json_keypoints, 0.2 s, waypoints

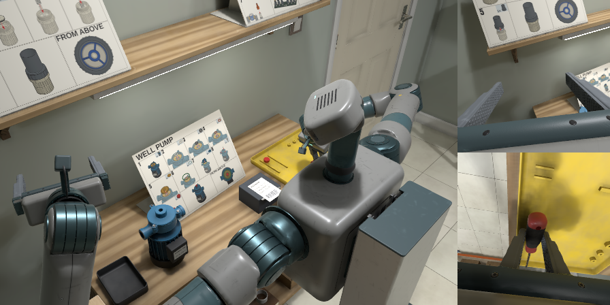R 436 -538 848, 1 -43 -90, 100 1 1, 33. L 411 479 1396, 92 -26 -28, -28 -96 -3, 128. Base. Camera -305 662 1939, 58 -54 -61, -68 -73 -1
{"right": {"points": [435.3, -486.6, 956.4, 409.9, -537.9, 847.7, 462.5, -537.5, 848.0]}, "left": {"points": [300.6, 510.1, 1430.3, 390.5, 407.7, 1394.0, 432.1, 549.7, 1398.6]}, "base": [0.0, 0.0, 0.000]}

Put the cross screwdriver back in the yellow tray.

{"right": {"points": [437.3, -488.0, 934.6, 406.5, -538.0, 825.4, 469.1, -538.0, 825.7]}, "left": {"points": [300.2, 510.7, 1430.1, 390.1, 408.4, 1393.9, 431.7, 550.3, 1398.6]}, "base": [-0.1, -0.8, 0.000]}
